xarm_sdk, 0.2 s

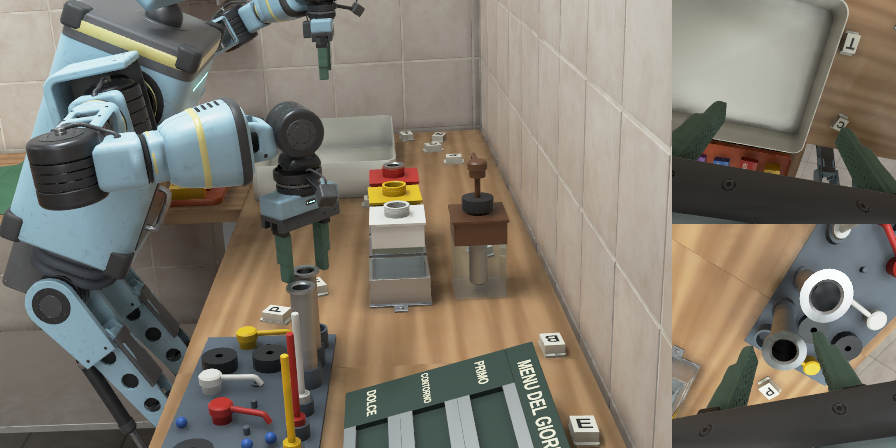R 375 -508 166, 0 0 -100, -72 -70 0, 56. L 383 404 291, 0 0 -100, -2 -100 0, 110. Base. Camera 481 -1792 684, -4 94 -33, 100 2 -6
right.set_servo_cartesian([375.1, -508.4, 165.9, -179.9, 0.0, -45.7])
right.set_gripper_position(435)
left.set_servo_cartesian([383.0, 403.9, 291.2, 179.8, 0.2, -0.9])
left.set_gripper_position(849)
base.move(0.0, 0.0, 0.0)

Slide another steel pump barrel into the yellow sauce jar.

right.set_gripper_position(126)
left.set_servo_cartesian([383.0, 404.0, 291.1, 179.8, 0.2, -0.9])
base.move(-0.2, -0.1, 0.0)
